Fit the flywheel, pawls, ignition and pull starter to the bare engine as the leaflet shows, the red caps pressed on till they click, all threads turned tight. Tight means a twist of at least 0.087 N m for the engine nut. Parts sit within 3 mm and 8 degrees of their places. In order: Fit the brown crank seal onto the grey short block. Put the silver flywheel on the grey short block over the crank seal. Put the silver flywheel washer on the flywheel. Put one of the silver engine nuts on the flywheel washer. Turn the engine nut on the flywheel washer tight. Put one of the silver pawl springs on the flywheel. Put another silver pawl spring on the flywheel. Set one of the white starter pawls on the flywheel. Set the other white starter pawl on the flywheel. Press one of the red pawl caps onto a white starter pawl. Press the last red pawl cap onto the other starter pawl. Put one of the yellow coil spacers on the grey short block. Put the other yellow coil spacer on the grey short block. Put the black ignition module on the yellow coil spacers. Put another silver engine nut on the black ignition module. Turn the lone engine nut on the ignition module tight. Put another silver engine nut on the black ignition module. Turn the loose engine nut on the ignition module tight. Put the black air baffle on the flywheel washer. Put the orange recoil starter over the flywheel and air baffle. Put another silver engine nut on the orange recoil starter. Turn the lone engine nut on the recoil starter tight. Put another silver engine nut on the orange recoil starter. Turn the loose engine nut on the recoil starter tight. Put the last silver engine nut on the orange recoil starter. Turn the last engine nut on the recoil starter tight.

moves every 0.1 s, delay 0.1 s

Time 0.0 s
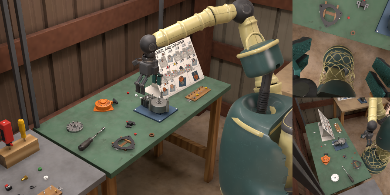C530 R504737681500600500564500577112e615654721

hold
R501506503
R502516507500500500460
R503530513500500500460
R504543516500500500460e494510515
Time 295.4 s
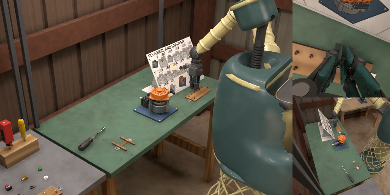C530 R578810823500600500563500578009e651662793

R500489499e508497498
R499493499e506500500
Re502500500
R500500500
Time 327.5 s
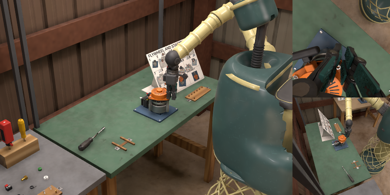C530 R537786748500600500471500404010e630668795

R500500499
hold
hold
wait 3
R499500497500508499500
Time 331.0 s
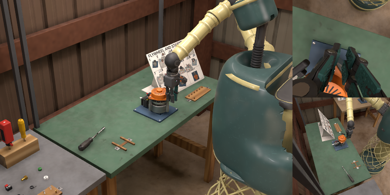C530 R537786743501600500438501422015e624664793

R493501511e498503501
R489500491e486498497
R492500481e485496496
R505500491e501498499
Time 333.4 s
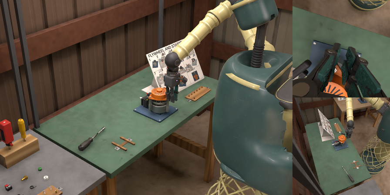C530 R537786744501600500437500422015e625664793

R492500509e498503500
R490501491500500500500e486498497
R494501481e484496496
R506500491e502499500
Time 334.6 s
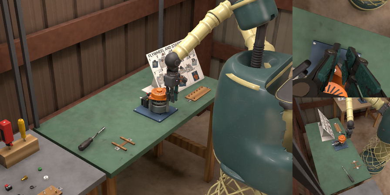C530 R537786743501600500437501422015e625664793

R493501506
R492503501
R496503499
hold
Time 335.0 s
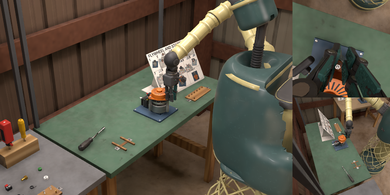C530 R535787746501600500438500422015e626665794

hold
hold
R500501500
R500500503
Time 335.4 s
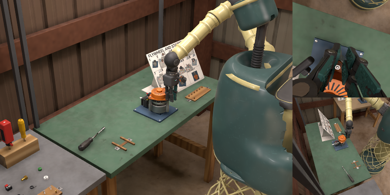C530 R536787746500600500438500422015e626665794

R499499503
R498499490
R499499479
R506499489
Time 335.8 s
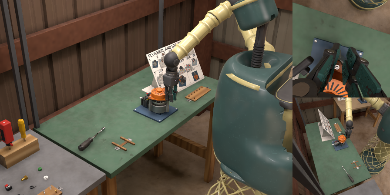C530 R536787745501600500437500422018e625665793

R509499506e517504505
R503500515e514506505
R493501511e498503501
R490500492e486499497
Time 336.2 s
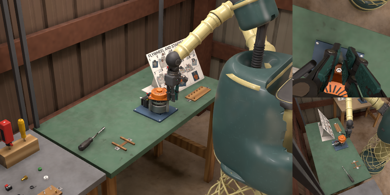C530 R538787746500600499438499422016e628665794

R493500481e484496496
R505500490e499498499
R510499506e515503503
R503500514e514504504
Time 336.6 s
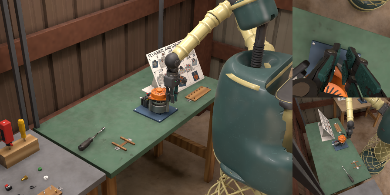C530 R537787743501600500437501422015e624664793

R492500510e499503501
R489500492
R493500481
R505500490
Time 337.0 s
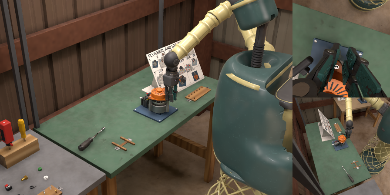C530 R536787745501600500437501422019e625665793

R510499504
R503500513e514506505
R493500510
R490500493
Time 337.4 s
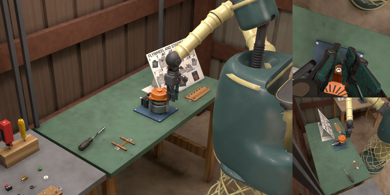C530 R537786746501600499438500422015e627665794

R494500480
R505500489
R509499505e516505504
R503500514
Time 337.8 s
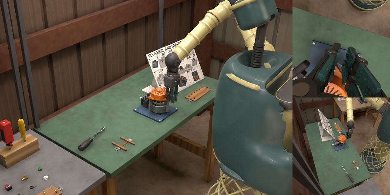C530 R537786743501600500437501422015e624664793

R493501510
R490500492
R493500481
R505500489
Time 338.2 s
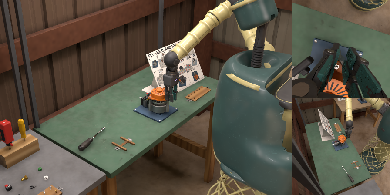C530 R536787745501600500437501422019e625665793

R511499502e516505505
R503499512e515508506
R492501510
R489501493
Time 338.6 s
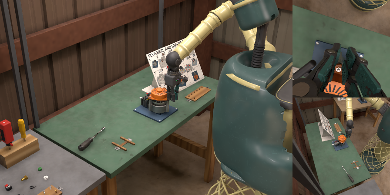C530 R538786746501600499438500422015e628665794

R491501482
R503501491
R512503508
R505500516e515506505
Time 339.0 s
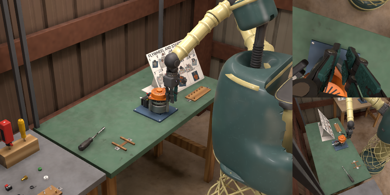C530 R537787743501600500438501422015e624664793

R493500510
R489500492
R489500481
R501501489
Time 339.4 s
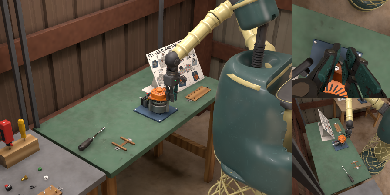C530 R536786744501600499437500422017e625665793

R510500504e512502503
R510499508e514504504
R502500504
R494500503
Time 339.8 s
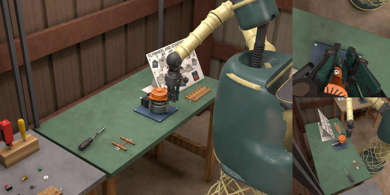C530 R539786744500600499438500422015e627665794

R491500504
R495499504
hold
R499501500
